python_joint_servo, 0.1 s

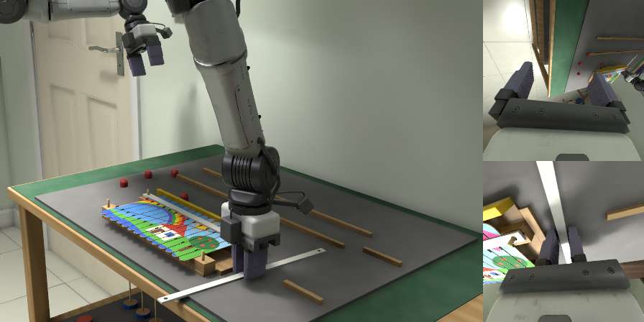R joints -7 58 -61 79 40 -28 28, 147 -473 21, 0 0 -100, 18 -98 0, 21. L joints -33 24 14 123 50 -85 15, 223 330 235, 10 -38 -92, 22 -89 40, 94. Torso joints 657. Base. Camera -268 -1322 492, 41 87 -29, 91 -42 1
right.servo_j([-0.116, 1.016, -1.068, 1.378, 0.699, -0.488, 0.485])
right.gripper.move(0.021)
left.servo_j([-0.584, 0.420, 0.239, 2.138, 0.871, -1.477, 0.269])
left.gripper.move(0.094)
torso.move(0.657)
base.move(0.000, 0.000, 0.000)

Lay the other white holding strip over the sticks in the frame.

right.gripper.move(0.012)
